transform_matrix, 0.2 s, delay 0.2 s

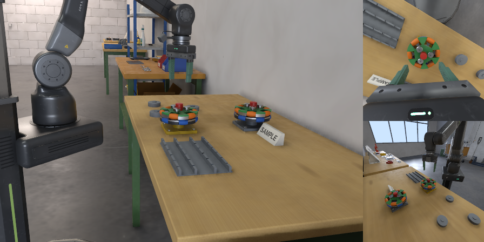R 420 -269 206, 0 0 -100, 15 99 0, 80. Base. Camera -584 -1010 388, 78 56 -27, 59 -80 3
matrix: -0.989 0.149 0.001 0.420 0.149 0.989 0.003 -0.269 0.000 0.003 -1.000 0.206; gripper: 0.080
base: 0.000 0.000 0.000

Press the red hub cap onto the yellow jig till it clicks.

matrix: -0.989 0.149 -0.002 0.420 0.149 0.989 0.004 -0.269 0.002 0.003 -1.000 0.237
